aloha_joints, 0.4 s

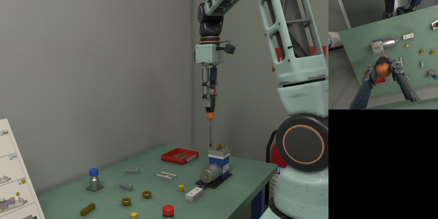R joints 9 12 -33 92 7 77 136, 394 -266 272, 0 0 -100, -4 100 0, 30. Torso joints 376. Base. Camera -69 605 402, 59 -79 -16, -80 -60 -2
[0.150, 0.217, -0.571, 1.612, 0.119, 1.342, 2.369, 0.22, 0.376, 0.000, 0.000, 0.000]

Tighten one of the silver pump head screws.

[0.129, 0.226, -0.596, 1.613, 0.127, 1.336, 2.574, 0.15, 0.376, 0.000, 0.000, 0.000]
